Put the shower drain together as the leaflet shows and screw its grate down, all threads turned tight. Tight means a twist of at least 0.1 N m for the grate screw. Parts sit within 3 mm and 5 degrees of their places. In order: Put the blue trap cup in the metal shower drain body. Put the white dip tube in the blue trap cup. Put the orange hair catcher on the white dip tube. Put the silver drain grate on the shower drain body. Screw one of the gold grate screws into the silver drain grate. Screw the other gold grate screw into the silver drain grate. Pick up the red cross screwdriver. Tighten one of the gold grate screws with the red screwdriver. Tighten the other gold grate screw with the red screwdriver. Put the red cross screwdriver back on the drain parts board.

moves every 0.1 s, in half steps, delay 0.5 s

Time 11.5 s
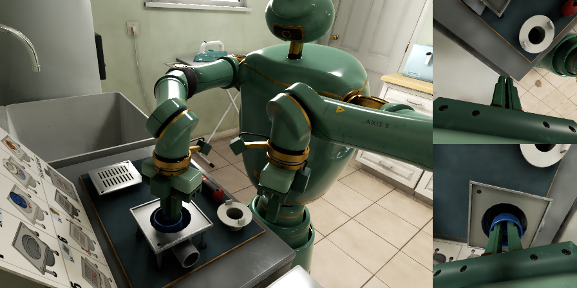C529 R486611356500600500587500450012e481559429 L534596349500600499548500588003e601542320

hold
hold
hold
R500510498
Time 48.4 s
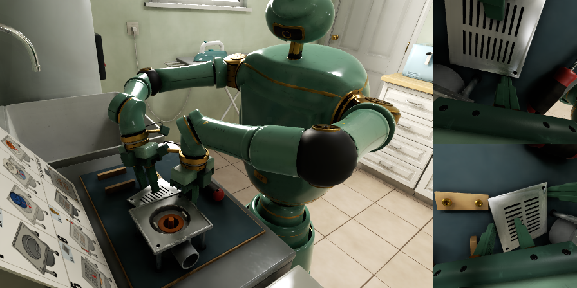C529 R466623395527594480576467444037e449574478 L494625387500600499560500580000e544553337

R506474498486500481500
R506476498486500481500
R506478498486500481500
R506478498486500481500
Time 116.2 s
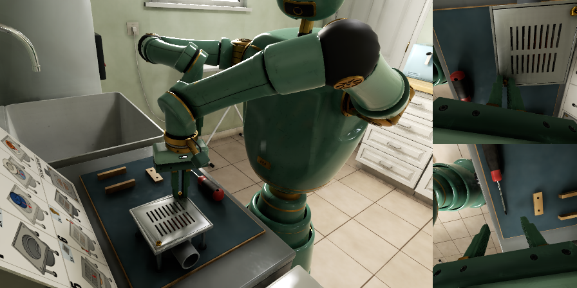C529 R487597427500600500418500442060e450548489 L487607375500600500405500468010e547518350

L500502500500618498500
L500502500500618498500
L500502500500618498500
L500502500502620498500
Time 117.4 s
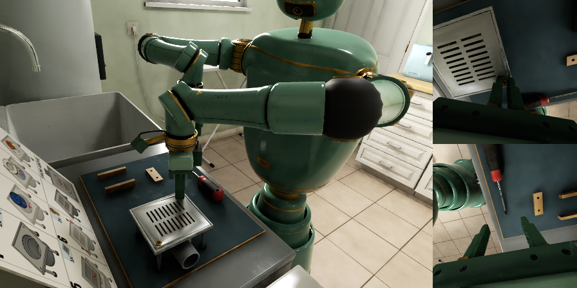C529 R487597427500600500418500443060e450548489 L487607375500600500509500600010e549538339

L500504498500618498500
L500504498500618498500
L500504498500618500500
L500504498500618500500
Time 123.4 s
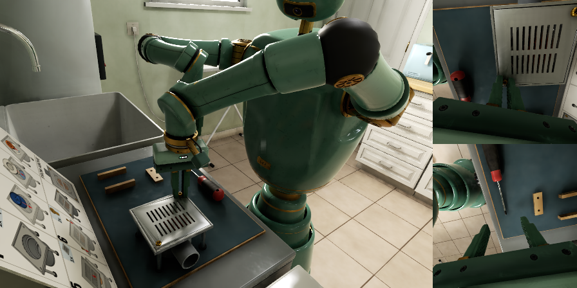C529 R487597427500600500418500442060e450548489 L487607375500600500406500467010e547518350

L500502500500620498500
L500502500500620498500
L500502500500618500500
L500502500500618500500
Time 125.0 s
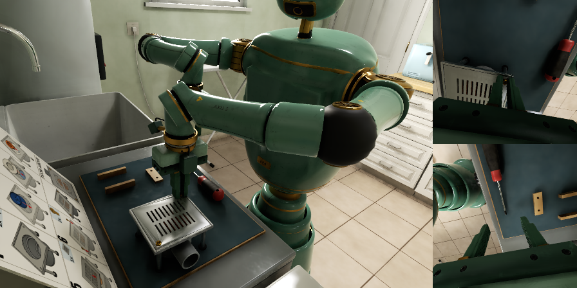C529 R487597427500600500418500443060e450548489 L487607376500600500593500537010e550547338

L500504498500618498500
L500504498500618498500
L500504498500620500500
L500504498500620500500
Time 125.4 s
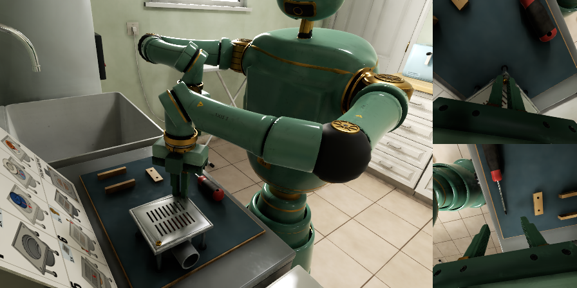C529 R487597427500600500418500443060e450548489 L487607376501600500588500453010e550555338

L500504498500618498500
L500504498500610498500
L500504498500568500500
L500504498500526500500
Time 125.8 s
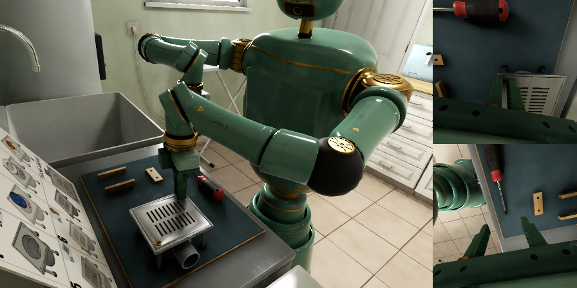C529 R487597427500600500418500443060e450548489 L487607375501600500520500402010e550562339

hold
hold
L500506498500500500510
hold
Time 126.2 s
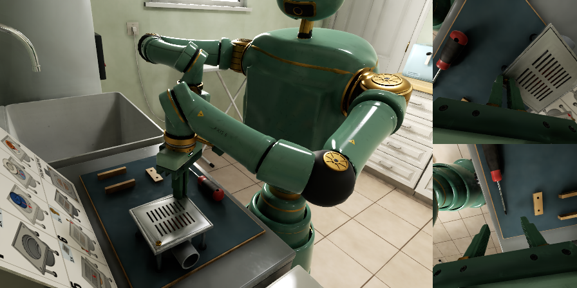C529 R487597427500600500418500443060e450548489 L487607375500600500443500418010e550567341

hold
hold
hold
hold
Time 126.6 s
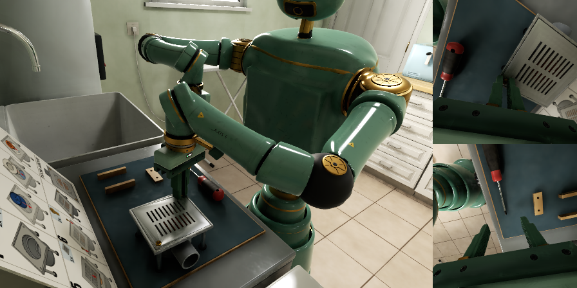C529 R487597427500600500418500443060e450548489 L487607375500600500439500421010e550567341

L502478502
L502450500500494500540
L505426494506464505540
R504500498 L509420489513432509539
R515502483 L513426485519412506500
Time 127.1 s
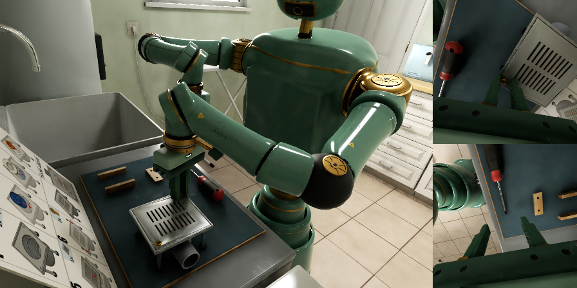C529 R487597427500600500418500443060e450548489 L487607375500600500439500420019e550567341

R527504464 L513438485522404504500e536458471
R541506442 L513444485524404502500
R552512427 L513444485526406500500
R554526427 L513444485530406498500
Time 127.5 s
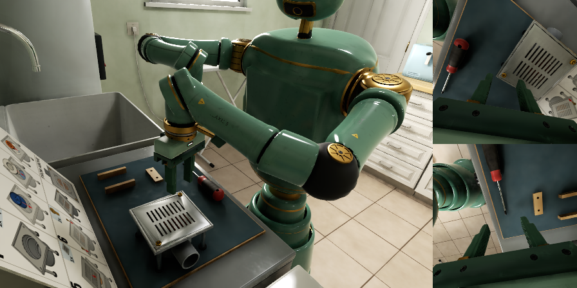C529 R487597427500600500418500443060e450548489 L488596374498600503455502411070e552556337

R545542438 L513446485532406493500
R525548464 L513444485533408489500
R509542489 L511442485535408487500
R502524500 L511444487537410485500
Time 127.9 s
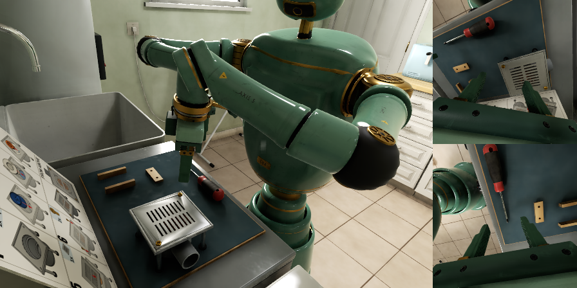C529 R494598417500600500418500442060e453549474 L490582371489598515523517404070e560547331

R500508502 L513444487539412481500
L515444485542414478500
L513444485544416476500
L513446485544420474500
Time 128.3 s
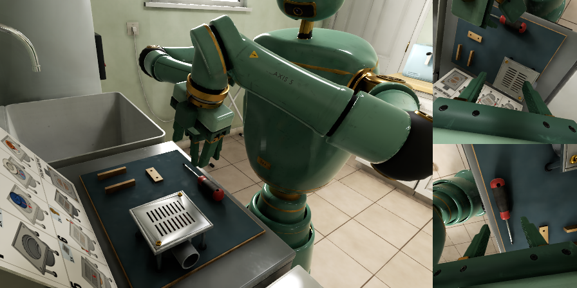C529 R502607406500600501418500443060e457555464 L493570367480594528580532449070e570539327

L511450487540430475500
L507468493525458484500
hold
L500500502500498500500
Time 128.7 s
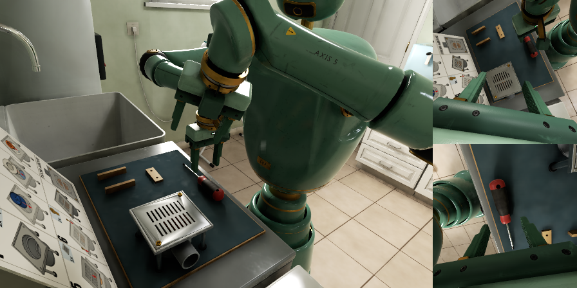C529 R502609406500600500418500443060e457556464 L495558364472588539596523518070e579532325

hold
hold
R498516504500500500486 L500498500
R497532508
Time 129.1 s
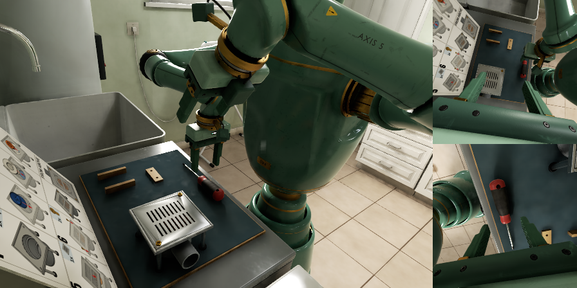C529 R502609406500600500418500443060e457556464 L497549362467582546581500559070e583529325

R497540508
R499542506
R500540502
R500536500
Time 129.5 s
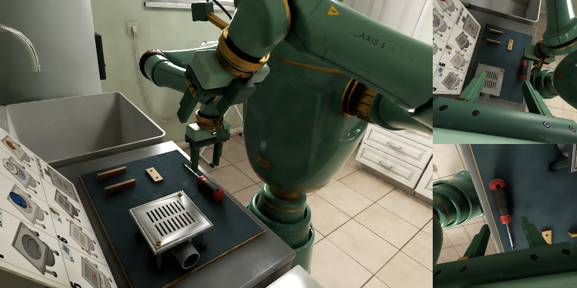C529 R502610406500600500418500443059e457557464 L497550362466582546581500559070e583529325

R500528500
R502518500
R502508502
hold
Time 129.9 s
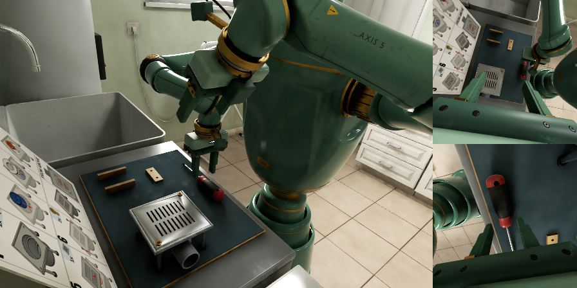C529 R501619408500600500418500443046e457562466 L497550362466582546581500559070e583529325

hold
R500498500500500500460
R500498500500500500460
R500498500500500500466
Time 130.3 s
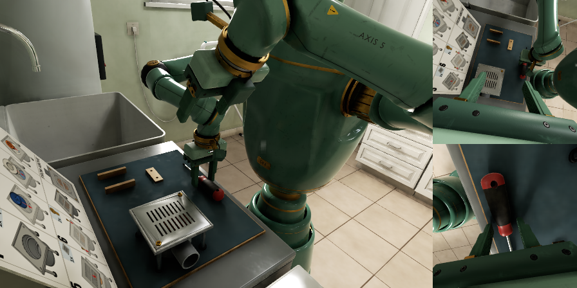C529 R501624408500600500418500443046e458565466 L497550362466582546581500559070e583529325

hold
hold
hold
hold
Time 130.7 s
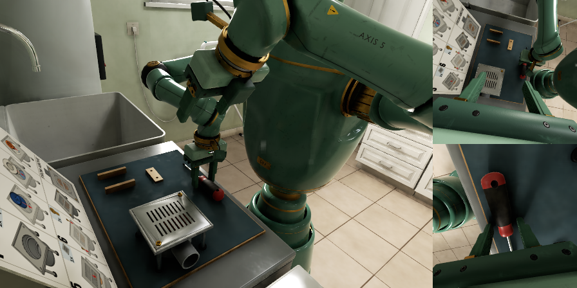C529 R501624408500600500418500443027e458565466 L497550362466582546581500559070e583529325

hold
R502474502
R502446502
R500422500
R500408498498500498500
R499400484492500495500
R497402466485500489500
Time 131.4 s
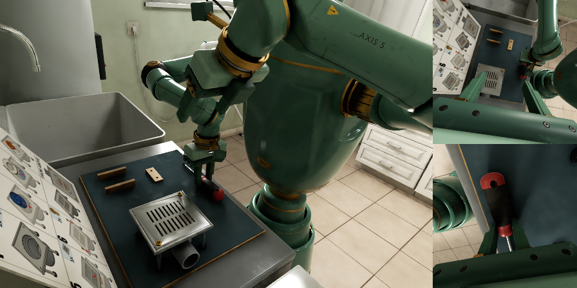C529 R501622408500600500418500443027e457564466 L497550362466582546581500559070e583529325

R494418446474500482500
R491436435466498477500
R486450431464498473500
R484456431462500473500
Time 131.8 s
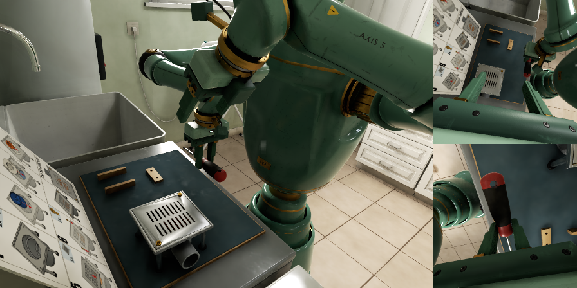C529 R501603406502600497418499443027e456553466 L497550362466582546581500559070e583529325

R483460435462500475500
R481460437462498475500
R477460440462498473500
R475464444462500473500
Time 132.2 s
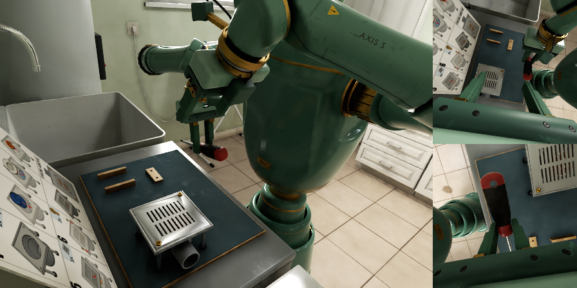C529 R499588393518595476419500442027e455554468 L497550362466582546581500559070e583529325

R476470452464500475500
R481476459470500480500
R488486477481500488500
hold
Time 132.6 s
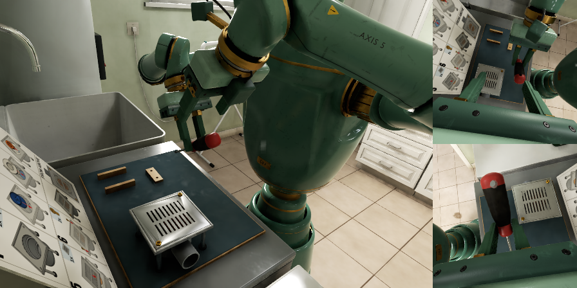C529 R494579380536580452419500441027e456564470 L497550362466582546581500559070e583529325

R500500500
hold
L500502504500500500482
L497518514e502500500
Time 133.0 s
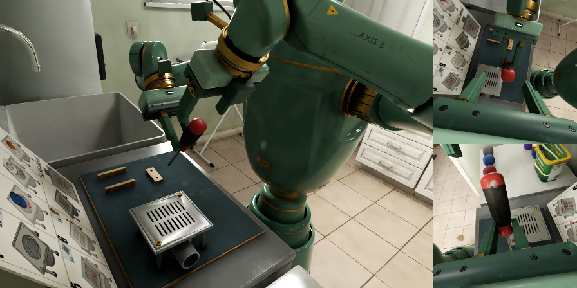C529 R490574371546562437419500441027e458572471 L497550362466582546581500559070e583529325

L490536527
L485544531500500502500
L482546530
L482548528
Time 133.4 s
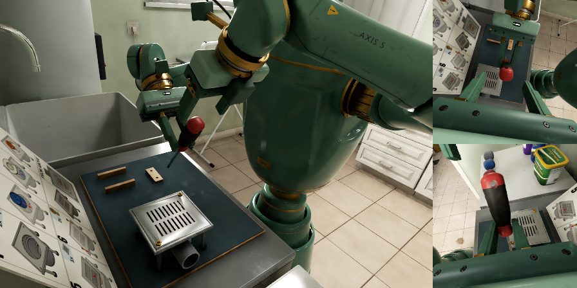C529 R489574371546561436419500441027e458573471 L497550362466582546581500559062e583529325

L484544527
L488532521
L491520513
L497510506
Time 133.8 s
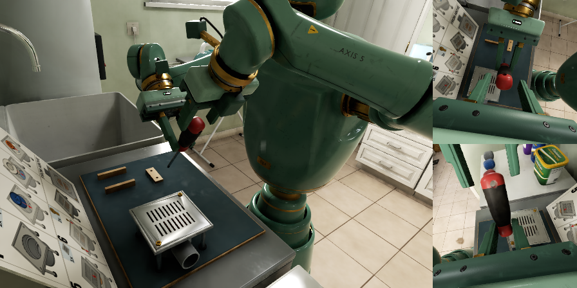C529 R489574371546562436419500441027e458573471 L494559368466582546581500559052e581532324

hold
hold
L502498500500500500460
L500498500500500500460
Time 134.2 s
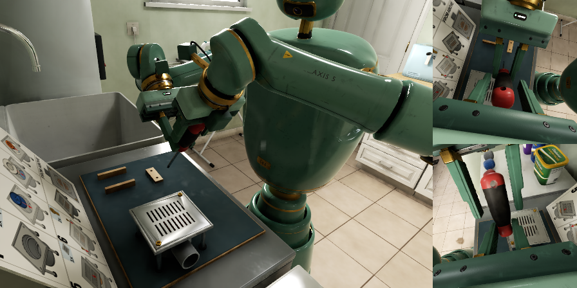C529 R489574371546562436419500441027e458573471 L491566372466582546581501559052e578536325

L500498500500500500460
L502498502500500500490
L502498502500500500490
L502498502500500500490
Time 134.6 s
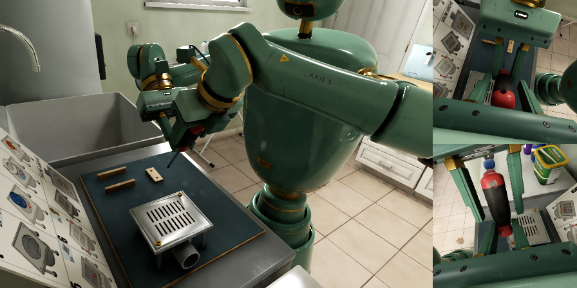C529 R489574371546562436419500441027e458573471 L491567372466582546581501559051e578536325

R500498500
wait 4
R500498500500502500523 L500494502501478484500
R498496502500502500540 L498488502501458468500
R491486515500500500540 L496484502499446462500
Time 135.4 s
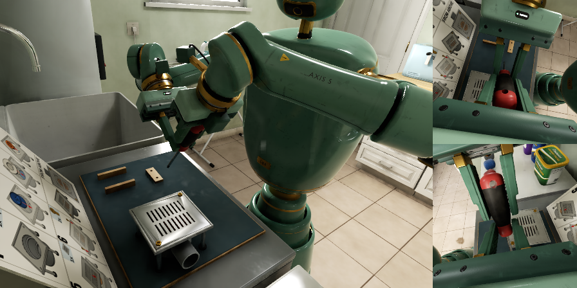C529 R490574371547561436419500441027e458573471 L490567372466582546581501559033e578536325

R482478526500500500540 L494486502497444462500
R470484531500500500532 L494486502497444464500e471438535
R458496530 L494488502495442466500e473438538
R456516522498500498500 L494490504494440470500e473440542
R455534512 L494490504492440473500
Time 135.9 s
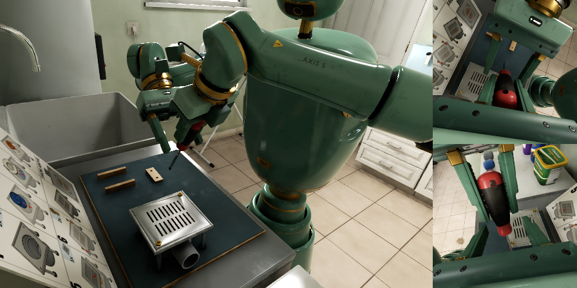C529 R489573372546561436419500441078e457572472 L490565372471588538562487578033e574528328

R454542504498500498500 L494492504490440473500
R456542504 L492494505488440475500e464464547
R460540505 L492496505486438479500e465476541
R464534503498500500500 L494500504484440481500e467486537
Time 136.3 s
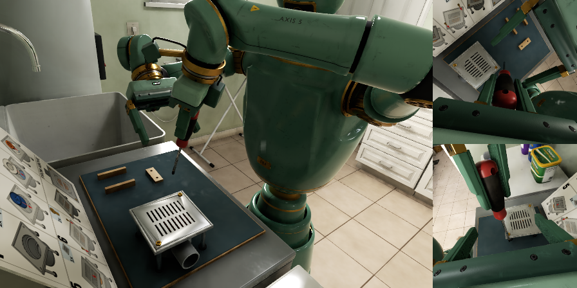C529 R480573378547561436419500441110e455572478 L488563373482595524518479596033e568515336

R480520502 L496506504487448485500e472492530
L496514502489460491500e475504518
R502498500500502500500 L498520502494478495500e482512505
R502498500 L500526502498490498500
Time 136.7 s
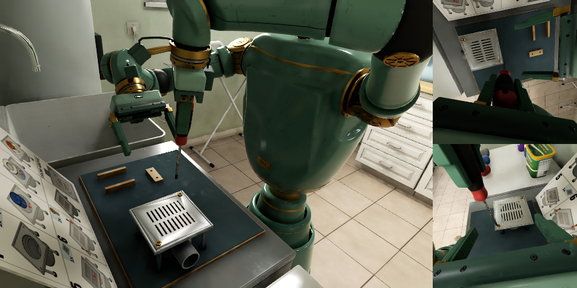C529 R471582379547560435419500441110e456575481 L487562374493599510470489595033e560507346

L500516500
hold
L502498502
hold
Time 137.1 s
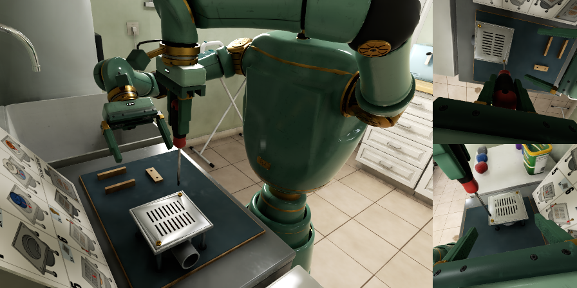C529 R468585379547559435419500441110e456577482 L486566374500600500443500582033e555507350

L500498502498500500500
L500498502495500506500
L500498502491500511500
L500498502493500509500
